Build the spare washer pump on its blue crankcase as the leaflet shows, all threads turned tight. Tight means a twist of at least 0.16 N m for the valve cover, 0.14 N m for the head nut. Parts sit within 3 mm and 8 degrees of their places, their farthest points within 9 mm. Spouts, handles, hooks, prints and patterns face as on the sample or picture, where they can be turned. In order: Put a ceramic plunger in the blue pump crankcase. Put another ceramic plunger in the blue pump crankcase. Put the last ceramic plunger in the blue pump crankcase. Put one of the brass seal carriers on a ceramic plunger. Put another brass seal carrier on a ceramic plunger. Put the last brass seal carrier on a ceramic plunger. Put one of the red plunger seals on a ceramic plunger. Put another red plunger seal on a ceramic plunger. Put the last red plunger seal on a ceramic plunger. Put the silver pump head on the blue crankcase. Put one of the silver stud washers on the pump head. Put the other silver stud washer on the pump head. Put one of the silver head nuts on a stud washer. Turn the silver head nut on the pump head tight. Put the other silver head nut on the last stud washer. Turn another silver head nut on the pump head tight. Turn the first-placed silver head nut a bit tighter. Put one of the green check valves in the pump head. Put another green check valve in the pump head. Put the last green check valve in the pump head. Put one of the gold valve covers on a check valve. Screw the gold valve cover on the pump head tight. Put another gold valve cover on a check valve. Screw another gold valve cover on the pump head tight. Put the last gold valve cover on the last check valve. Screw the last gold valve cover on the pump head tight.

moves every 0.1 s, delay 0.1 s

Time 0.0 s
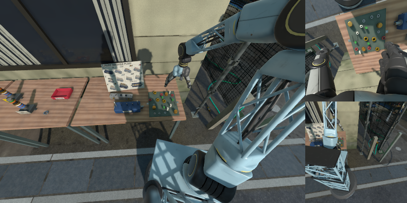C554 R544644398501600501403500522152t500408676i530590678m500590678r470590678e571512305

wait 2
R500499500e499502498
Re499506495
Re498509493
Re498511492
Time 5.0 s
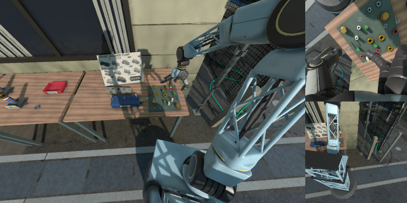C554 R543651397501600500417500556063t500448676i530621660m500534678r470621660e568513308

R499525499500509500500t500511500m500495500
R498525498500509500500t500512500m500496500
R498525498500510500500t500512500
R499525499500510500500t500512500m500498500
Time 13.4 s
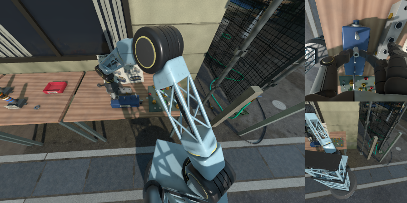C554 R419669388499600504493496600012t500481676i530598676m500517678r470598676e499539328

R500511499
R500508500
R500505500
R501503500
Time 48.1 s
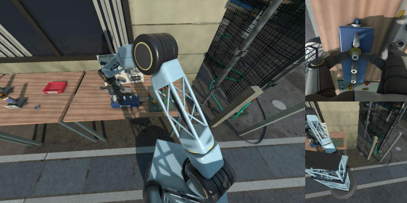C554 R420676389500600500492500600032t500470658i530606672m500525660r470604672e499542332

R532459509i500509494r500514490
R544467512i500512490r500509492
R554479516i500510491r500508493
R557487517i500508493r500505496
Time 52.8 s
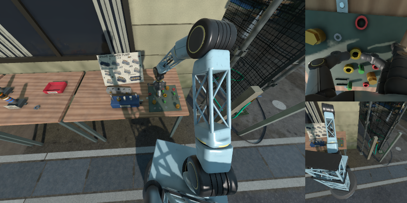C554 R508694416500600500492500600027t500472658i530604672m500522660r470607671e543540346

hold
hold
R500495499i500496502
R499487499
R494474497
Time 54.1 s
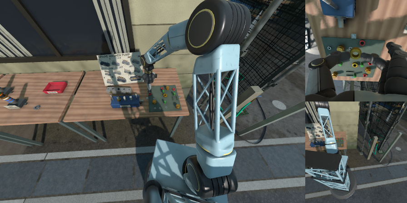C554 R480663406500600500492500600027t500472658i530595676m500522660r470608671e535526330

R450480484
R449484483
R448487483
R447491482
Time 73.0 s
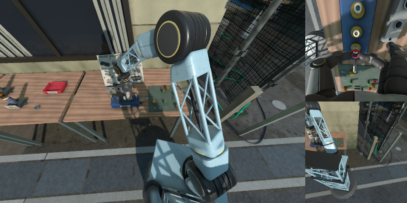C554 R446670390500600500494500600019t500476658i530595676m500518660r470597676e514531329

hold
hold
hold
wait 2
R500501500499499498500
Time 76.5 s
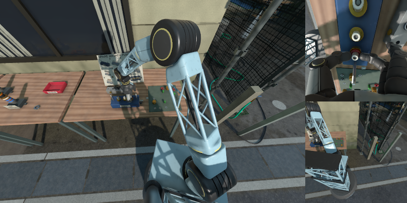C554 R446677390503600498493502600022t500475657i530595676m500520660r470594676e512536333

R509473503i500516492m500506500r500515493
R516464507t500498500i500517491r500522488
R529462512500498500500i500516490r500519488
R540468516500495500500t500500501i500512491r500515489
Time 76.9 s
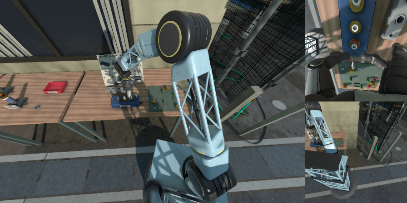C554 R455663394503600498491502600030t500472657i530613666m500525660r470616664e519530328

R549478520500492501500i500511491r500510492
R552486521500490501500i500509493
R554494522499489500500i500506495r500503497
R553499522500489500500
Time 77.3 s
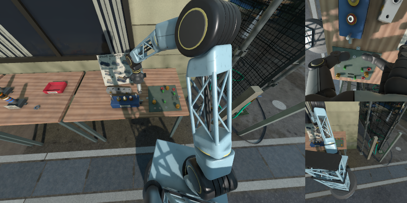C554 R473658401503600499479502598031t500472658i530624658m500525660r470623658e531525327

R554504522500489501500
R554506521500489501500
R554509521500489500500
R552511521500488500500
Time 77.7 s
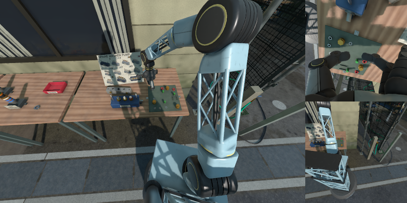C554 R494660410502600499464501593031t500472658i530624657m500525660r470624657e543526330

R552513521501488500500
R552515521501489501500
R552518520500489501500
R551520520500489501500
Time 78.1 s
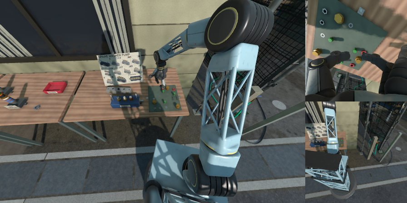C554 R515666419501600499449501586031t500472658i530624657m500525660r470624657e555529335

R550521520501489500500e531516515
R549523520501489500500
R548526520501489501500
R546529518500490501500
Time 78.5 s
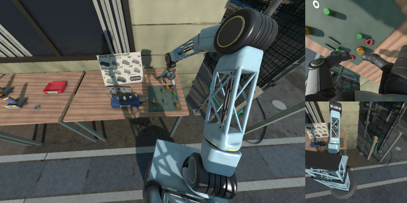C554 R538677428500600500435500576031t500472658i530624657m500525660r470624657e567536341

R539531516500493500500
R532532513501496500500
R519528508
R511519503
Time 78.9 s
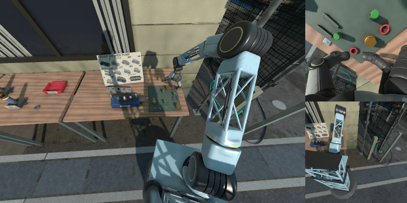C554 R549689433499600500431499572031t500472658i530624657m500525660r470624657e575545347

R503509501
hold
hold
hold
hold
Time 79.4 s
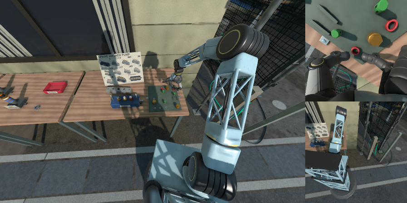C554 R549690433500600500431499572031t500472658i530624657m500525660r470624657e575546348

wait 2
R500505500
R500510499
R500512499
R500510500t500502500m500499501
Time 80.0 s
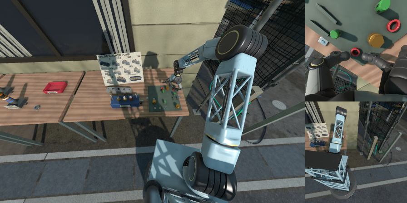C554 R549693433500600500431499572031t500472658i530624657m500525660r470624657e575548350

R500506500t500505500m500496501
R501504500t500505500m500495500
Rt500504500m500495500
R500501500t500503500m500495500
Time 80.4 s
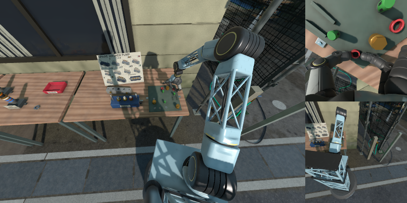C554 R550695433500600500431499572022t500476658i530624657m500521660r470624657e575549351

Rt500503500m500495500
Rt500499499m500499499
Rt500502498i500498502m500495498r500498502
Ri500496503r500496504
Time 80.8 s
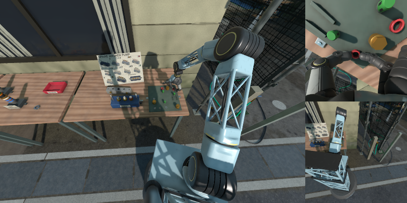C554 R549696433500600500431499572019t500476658i530624658m500519660r470624658e575549351

Rt500504498m500494498r500495505
Ri500496503r500492506
Rt500505498i500493506m500493497r500495504
R500497499t500506497i500493505m500492496r500497503
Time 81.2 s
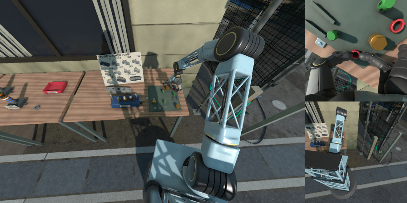C554 R549695433500600500431499572019t500476658i530617663m500519660r470616664e575549351

R499491499i500493505m500491496r500495504
R492481497t500507497m500490496r500496503
R482472494i500495503m500489495r500499500
R469468489499502500500t500508496i500494504r500503497
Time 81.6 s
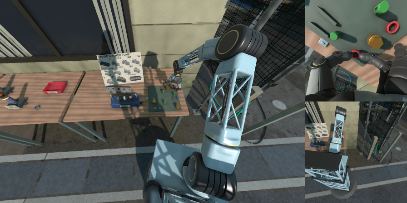C554 R546689431500600501431499572019t500476658i530611667m500519660r470610669e573545348

R460468486499504499500i500494504m500487494r500504497
R455471483499507499500
R452474483500509500500t500509495i500496502m500486493r500503498
R452476483500510500500
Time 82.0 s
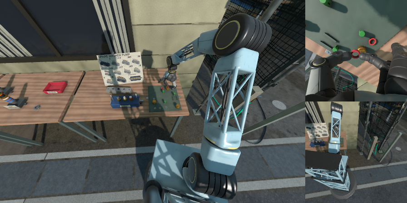C554 R527676424500600501439500579019t500476658i530604672m500518661r470610669e563536341

R451479482500510500500t500510495i500496502m500485492r500501499
R449480482499510500500t500511494i500496502m500484491
R449481481499510500500i500496502m500483491r500499500
R449483481499510500500t500512494i500496502r500501499e476491490
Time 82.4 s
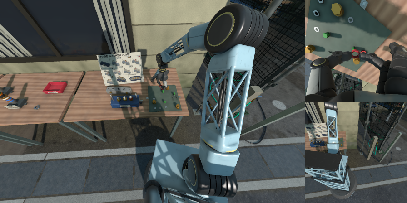C554 R506668417501600500451500587019t500476659i530600674m500518661r470606672e551530336

R449484481500510500500i500496502m500482490r500502499
R449486481500510500500
R448486481500510501500i500497501
R448488481500510501500
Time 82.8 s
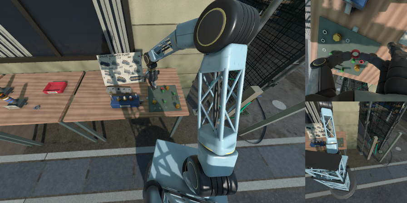C554 R485662409500600500464500593019t500476659i530596676m500518660r470607671e541527332

R448490481500510500500
R447491481499510500500
R446492481499510500500
R448495481500510500500
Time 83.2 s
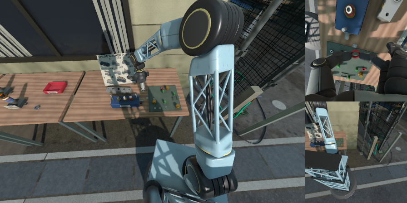C554 R467659402500600500476500597019t500476659i530595676m500518660r470607671e529527329

R447498480500510500500
R446502480500510501500
R447506481500508501500
R452514483500506500500
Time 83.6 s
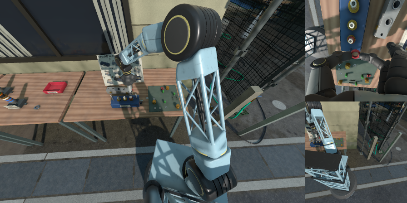C554 R442660393500600500490500600019t500476659i530595676m500518660r470607671e516530327

R460522485500504500500
R473526489
R486522494
R496513498
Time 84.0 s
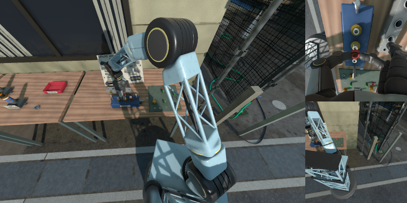C554 R432669389500600499493501600019t500476659i530595676m500518660r470607671e507535329

hold
hold
hold
R500500500
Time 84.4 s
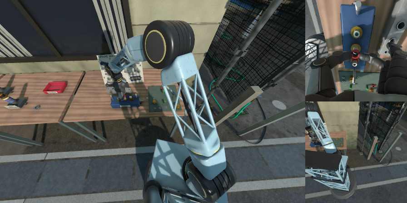C554 R432670389500600500493500600019t500476659i530595676m500518660r470607671e507536330

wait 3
R500502500
R499504500
R499506500
R500505500
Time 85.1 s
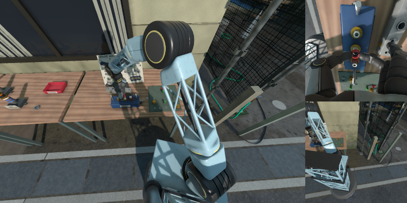C554 R432671389500600499493500600019t500476659i530595676m500518660r470607671e506537330

R501504500
R501504500
R501507500e500503504
R501510500e500504504
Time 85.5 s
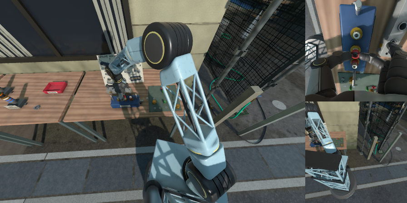C554 R432672390500600500493500600019t500476659i530595676m500519660r470607671e506537331

R501512500e499505504
R500513499e497506504
R500514499e497506504
R500514499e496506504
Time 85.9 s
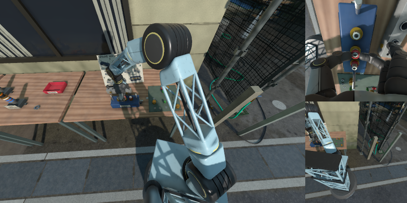C554 R432675390500600500493500600019t500476658i530595676m500518659r470607671e505538332

R500515499i500499501m500483492e496506504
R500514499e496506504
R500513499e497505504
R500511500e498505503
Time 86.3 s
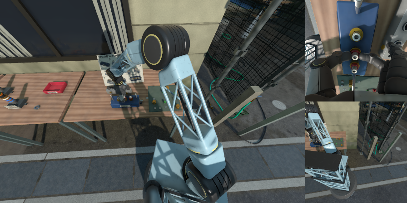C554 R432678390500600500493500600019t500476658i530595676m500518659r470607671e504540333

Re498504503
hold
hold
R500504499
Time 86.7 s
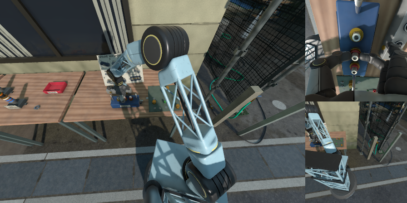C554 R432678390499600500493500600019t500476658i530594677m500518659r470607671e504540333

R500499499
R500494499
R500490500
R500487500m500482490
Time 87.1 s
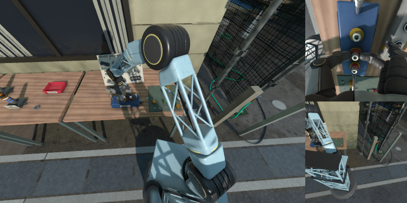C554 R432676389500600500493500600019t500476659i530594677m500519660r470607671e505539332

R501487500
R500488500
R500489500
R500492500
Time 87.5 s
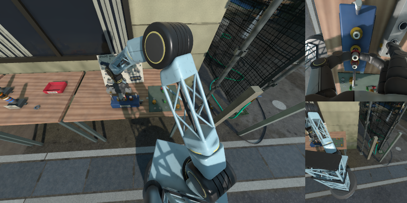C554 R432671389500600500493500600019t500476659i530594677m500518660r470607671e506537330

hold
hold
hold
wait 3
R501501500499500503500
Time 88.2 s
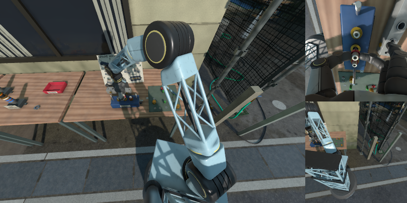C554 R432671389500600500493500600019t500476659i530594677m500518660r470607671e507536330

R501501500497500505500
R502501500
R501501500
R500502499500500501500
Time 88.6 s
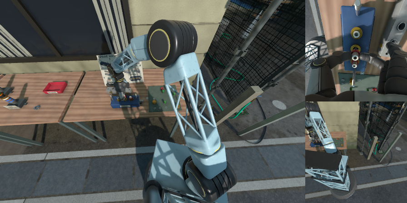C554 R432671389495600497493503600019t500476659i530594677m500519660r470607671e510537332

R501504500
R501505500
R500505499
R500505499
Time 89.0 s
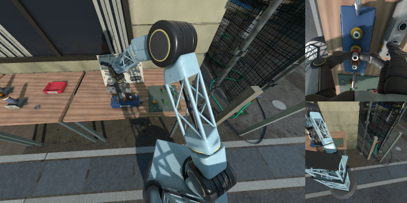C554 R433673389495600497493503600019t500476659i530594677m500519660r470607671e510537333

R500506500
R500508500
R500509500
R501509499
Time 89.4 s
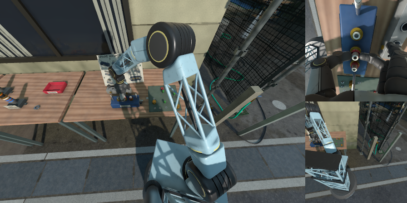C554 R432676389495600497493503600019t500476659i530594677m500519660r470607671e509539334

R501509500
R501508500
R501507500
R501508500
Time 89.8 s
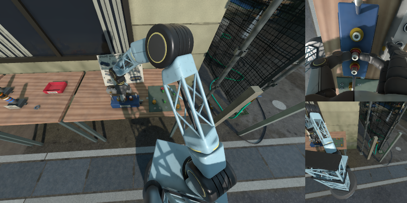C554 R432678390494600497493502600019t500476659i530594677m500519659r470607671e508540335

R501509500
hold
hold
hold
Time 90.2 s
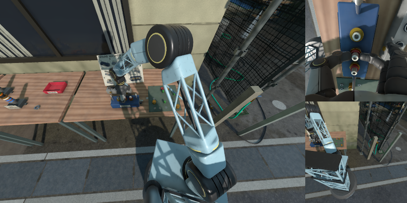C554 R432679390494600497493503600019t500476658i530594677m500519659r470607671e508540335

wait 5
R501505500
R501503500t500509496m500486494r500501500
R500502500t500503499m500495499
R500501500t500499500m500499500
R500500500m500501500
R501499500t500499500r500499501
R501493500t500498500m500502500r500498502
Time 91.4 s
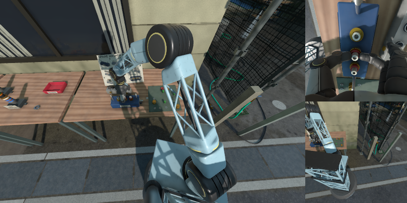C554 R432678389495600497493503600020t500475658i530594677m500519659r470608670e508540334

R502486501t500496500m500504500r500499501
R507473504i500513494m500506501r500507495
R515465507500501500500i500519489r500513490
R527463514500504500500t500499500i500522486r500511492
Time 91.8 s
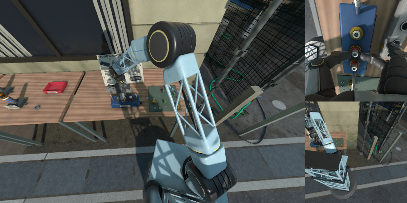C554 R435669391495600497493502600029t500472658i530605672m500524660r470611668e512535331

R538470519500507499500i500517488m500502500r500507495
R546481524500511499500i500512491r500505496
R549491525500514499500i500506494r500505495e524493501
R551499526500515499500i500503497
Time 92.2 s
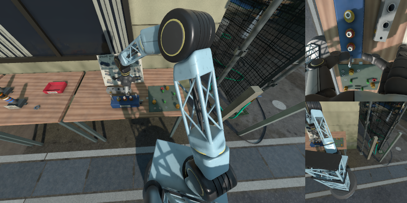C554 R450660398495600498505502600031t500471658i530623659m500526660r470618663e521529329

R550505526500515499500i500503497r500505496
R549508526500516498500
R549511525500516498500
R549514525500516498500i500505496r500505496
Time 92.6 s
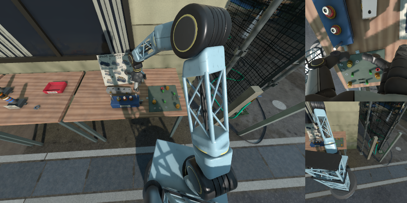C554 R470662409496600499527502596032t500471658i530621660m500526660r470621661e528529332

R549516525501516499500r500504496
R548518525501516499500i500503497
R547520524500516499500
R547522524500516498500
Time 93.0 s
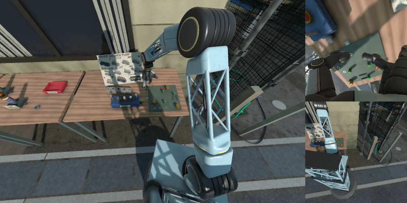C554 R492670420498600500550501587032t500471658i530625656m500526660r470625657e533533337

R545523524500515498500
R545525523500515498500
R544527522501515499500i500499501
R540528520501511499500
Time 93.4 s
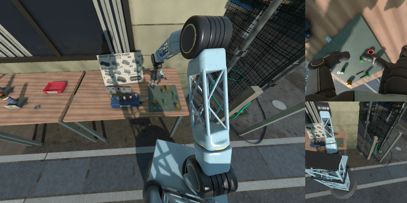C554 R507679429499600499565501576032t500471658i530625656m500526660r470625656e537539344

R534528517500507499500
R522523512
R512517506501501500500
R504508501
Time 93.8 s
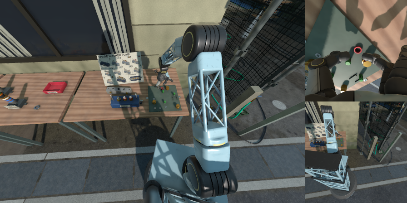C555 R519689435500600499572501569032t500471658i530624657m500526660r470625656e540546350

R501502500
hold
hold
hold
hold
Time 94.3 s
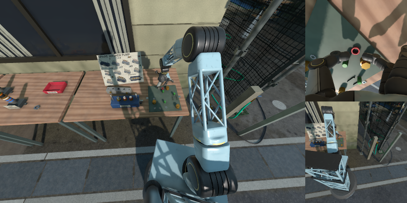C554 R520690435500600500572500569032t500471658i530624657m500526660r470625656e540546350

hold
R500505500
R500509500
R500511499
R500509499t500502500m500498500
R500507499t500505500m500495500
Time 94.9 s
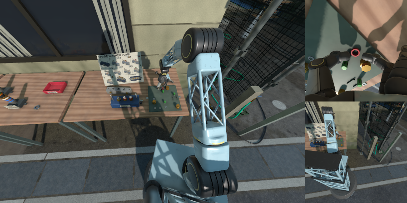C554 R520694435500600500572500569031t500471658i530624657m500526660r470625656e540548352

R500505500t500505500
Rt500504500m500495500
R500501500t500503500m500495500
Rt500503500m500495500
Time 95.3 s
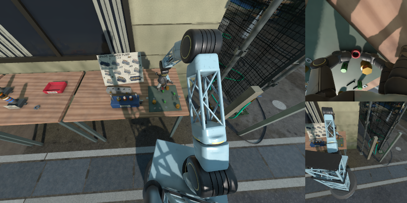C554 R520695435500600500572500569020t500476658i530624657m500520660r470625656e540549352

Rt500500499m500495500
Rt500502498i500498502m500495498r500497502
Rt500507496i500493506m500489494r500493506
Rt500511494m500484491r500493506
